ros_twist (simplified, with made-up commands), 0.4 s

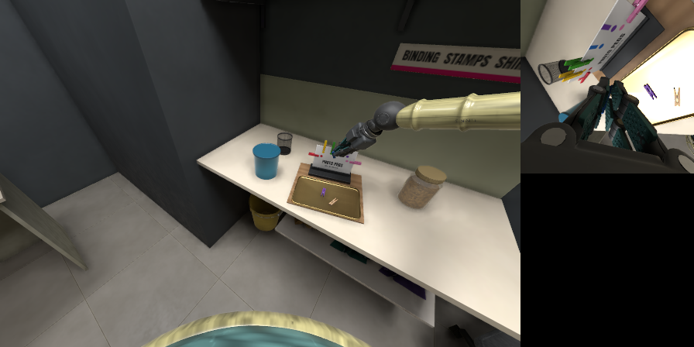R 815 -279 198, 42 32 -85, -87 -11 -47, 7. Camera 135 4 623, 77 6 -64, 8 -100 0

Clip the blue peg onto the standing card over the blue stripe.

twist: {linear: {x: 0.108, y: -0.100, z: 0.040}, angular: {x: 0.96, y: 0.73, z: -0.47}}
gripper: {position: 0.000}
